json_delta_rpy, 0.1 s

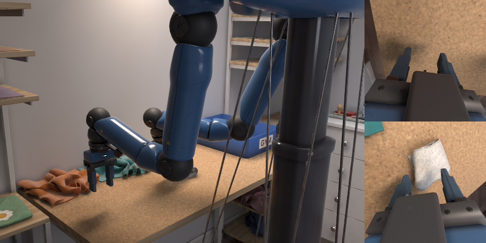R 474 -87 79, 5 -49 -87, -22 -86 47, 61. L 439 267 92, 0 0 -100, 0 -100 0, 54. Base. Camera -563 879 615, 69 -68 -26, -70 -72 1

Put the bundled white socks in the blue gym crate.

{"right": {"position": {"x": -0.6, "y": -3.7, "z": 0.9}, "rotation": {"roll": 3.4, "pitch": 0.0, "yaw": 0.7}, "grip": 0.74}}
